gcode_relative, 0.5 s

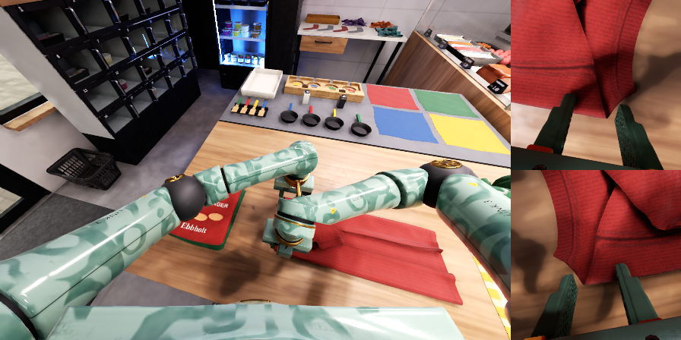R 279 -76 833, 0 0 -100, -25 -97 0, 40. L 436 -115 829, -1 0 -100, 24 97 -1, 41. Base. Head 0 52. Camera 147 0 1352, 62 0 -78, 0 -100 0

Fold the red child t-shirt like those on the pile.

T1 G91 G1 X-0.6 Y-2.0 Z-12.3 A0.5 B-0.5 C0.5 S39.8
T2 G91 G1 X-0.5 Y1.1 Z-10.3 A0.0 B0.1 C0.5 S38.2
